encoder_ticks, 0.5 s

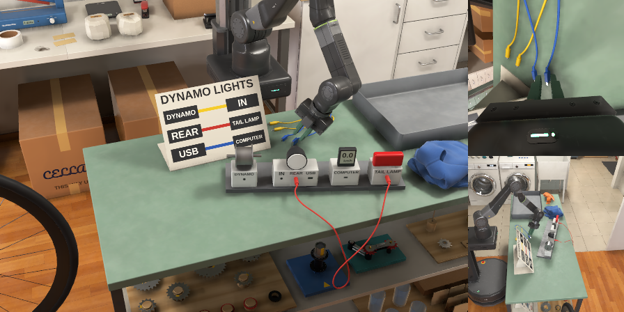R joints -15 55 86 -10 67 -103, 495 15 40, -39 -27 -88, 72 50 -48, 18. Torso joints 491. Base. Camera 1861 -657 1041, -77 25 -59, 32 95 -1
1874,2673,3021,1934,2810,871,18,491,0,0,2048

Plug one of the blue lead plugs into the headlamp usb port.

1874,2698,3019,1932,2786,876,18,491,0,0,2048
